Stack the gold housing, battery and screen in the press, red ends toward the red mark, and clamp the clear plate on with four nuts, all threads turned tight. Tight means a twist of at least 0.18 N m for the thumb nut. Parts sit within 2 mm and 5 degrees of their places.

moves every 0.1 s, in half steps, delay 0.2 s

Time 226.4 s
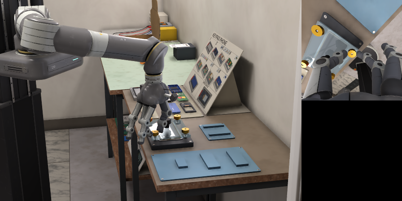C518 R499664663500600500427500432026t500474675i530594676m500524678r470594676e418569614

Ri500505498m500501500r500505498
Rt500499501i500513493m500501500r500513493
R500498500i500515491r500516491
R500488500t500499501i500519488r500516490
R499476503500502500500i500515490r500513491
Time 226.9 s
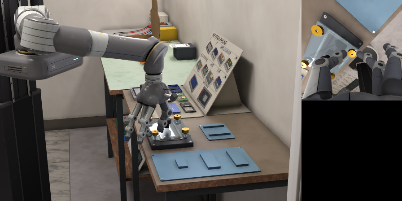C518 R499664663500600500427500432029t500473675i530601673m500525678r470601673e417569614

R498460511500506500500i500512492r500510492e502474503
R497450524500514500500i500507495r500508494e507460507
R491466552500530500500r500506496e521452513
R488488583501546502500i500501499e543456522
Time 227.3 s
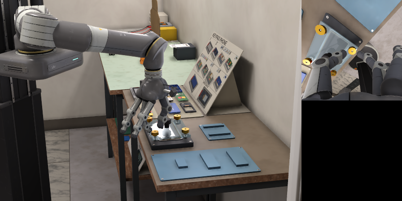C518 R499659664500600500425500433030t500472676i530621660m500526678r470619662e417565614

R487498595501554502500r500501499e554458526
R486500594500554500500e558458533
R485502592500552500500i500503497r500502498e561462536
R487508585500548500500i500503497e561474536
